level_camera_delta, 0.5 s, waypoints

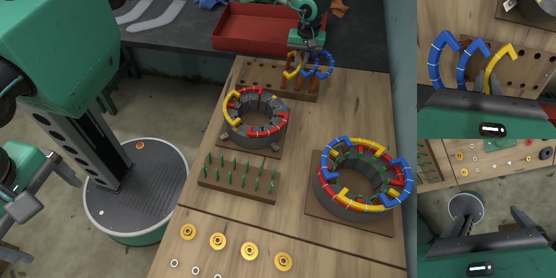R -277 368 138, 0 100 0, -32 0 -95, 110. L 265 627 755, -1 100 -1, -95 -1 30, 13. Base. Camera 729, -8 81 58, 100 9 0

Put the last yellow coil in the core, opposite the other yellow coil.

R500500500 L500457500500500500487 B500500500
